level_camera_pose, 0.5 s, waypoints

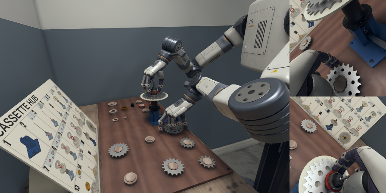R 33 217 680, -2 100 2, -91 -1 -42, 38, tips 15 18 125, 24 71 126, 7 72 126, -10 41 62, -22 40 56. L 112 364 584, -1 100 0, 99 1 13, 96, tips 15 9 124, 24 -103 125, 6 -103 126, -10 -40 66, -22 -39 59. Base. Camera 1210, -2 34 94, 100 5 0
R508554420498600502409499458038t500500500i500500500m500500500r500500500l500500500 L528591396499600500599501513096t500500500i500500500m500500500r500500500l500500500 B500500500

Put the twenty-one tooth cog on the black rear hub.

R508555420498600502409499458023t500503500i500498500m500498500l500499500 L528591396499600500599501514087t500494501i500506501m500504500l500500499
